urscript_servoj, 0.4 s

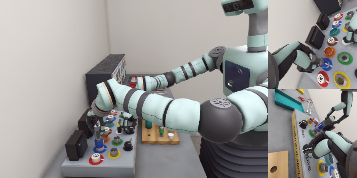R joints 70 21 -50 83 70 -82 46, 558 61 75, 0 0 -100, 73 68 0, 21, tips 13 21 105, 17 54 105, 3 54 105. L joints 82 50 -62 69 102 -64 16, 669 168 138, 1 -1 -100, -81 59 -1, 21, tips 12 -20 104, 16 -55 105, 4 -54 105. Torso joints 222. Base. Camera 503 693 494, 5 -94 -35, -100 -4 -3
servoj([1.2192, 0.3635, -0.8750, 1.4556, 1.2180, -1.4245, 0.8088]) # right
rq_move(190) # right
set_thumb([0.013, 0.021, 0.105]) # right
set_index([0.017, 0.054, 0.105]) # right
set_middle([0.003, 0.054, 0.105]) # right
servoj([1.4261, 0.8664, -1.0785, 1.2026, 1.7783, -1.1214, 0.2824]) # left
rq_move(188) # left
set_thumb([0.012, -0.020, 0.104]) # left
set_index([0.016, -0.055, 0.105]) # left
set_middle([0.004, -0.054, 0.105]) # left
set_torso([0.222])
set_base([0.000, 0.000, 0.0000])

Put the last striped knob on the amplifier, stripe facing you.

servoj([1.2191, 0.3629, -0.8750, 1.4541, 1.2177, -1.4236, 0.8078]) # right
rq_move(172) # right
set_thumb([0.012, 0.018, 0.105]) # right
set_index([0.018, 0.057, 0.105]) # right
set_middle([0.003, 0.056, 0.106]) # right
servoj([1.4237, 0.8660, -1.0791, 1.2010, 1.7768, -1.1196, 0.2804]) # left
rq_move(236) # left
set_thumb([0.015, -0.048, 0.094]) # left
set_index([0.016, -0.036, 0.098]) # left
set_middle([0.004, -0.046, 0.102]) # left
set_base([0.000, 0.000, 0.0001])
